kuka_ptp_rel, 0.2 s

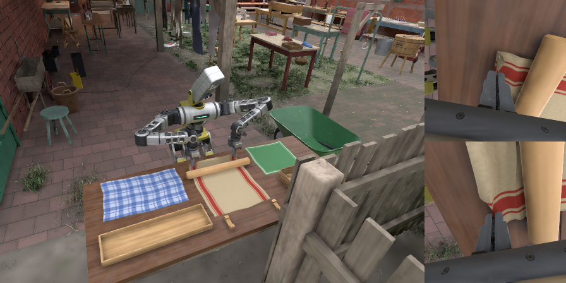R joints 94 49 -93 128 -87 89 -10, 335 -154 45, 0 0 -100, 100 -1 0, 2. L joints 117 42 -119 127 101 -71 -13, 339 147 45, 0 0 -100, 100 -2 0, 2. Torso joints 272. Base. Camera 1543 -625 1079, -75 37 -55, 42 91 5

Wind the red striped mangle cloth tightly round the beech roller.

R: PTP_REL {A1 2.77, A2 -1.09, A3 1.13, A4 -4.37, A5 3.36, A6 1.68, A7 -3.15}
R: GRIP(0.0)
L: PTP_REL {A1 1.44, A2 -0.58, A3 1.79, A4 -4.68, A5 3.83, A6 -2.70, A7 -4.31}
L: GRIP(0.0)
SET_torso({t1 -0.8})
